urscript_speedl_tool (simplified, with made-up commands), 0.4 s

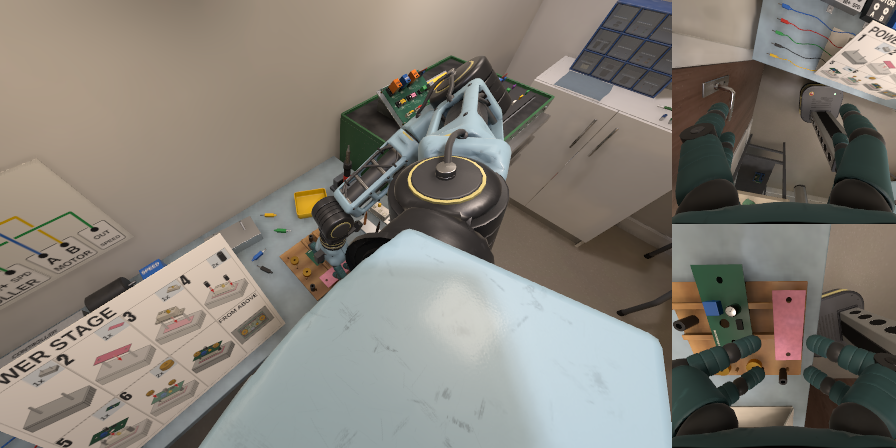R -5 636 297, 0 100 0, 67 0 -74, 39, tips 19 -28 112, 19 28 112, -19 28 112, -19 -28 112. L -516 227 -245, 0 100 0, 50 0 86, 112, tips 19 66 131, 19 -66 131, -19 -66 131, -19 66 131. Base. Head -60 56. Camera 1495, 0 83 56, 100 0 0

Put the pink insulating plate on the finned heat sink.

right: speedl(in_tool([-0.001, 0.005, 0.009, 0.00, 0.00, 0.00]), a=5)
right: rq_move(164)
right: set_thumb([0.000, 0.000, 0.000])
right: set_index([0.000, 0.000, 0.000])
right: set_middle([0.000, 0.000, 0.000])
right: set_ring([0.000, 0.000, 0.000])
left: speedl(in_tool([0.000, 0.000, 0.000, 0.00, 0.00, 0.00]), a=5)
left: rq_move(0)
left: set_thumb([0.000, 0.000, 0.000])
left: set_index([0.000, 0.000, 0.000])
left: set_middle([0.000, 0.000, 0.000])
left: set_ring([0.000, 0.000, 0.000])
set_base([0.000, 0.000, 0.000])
set_head([0.00, 0.00])
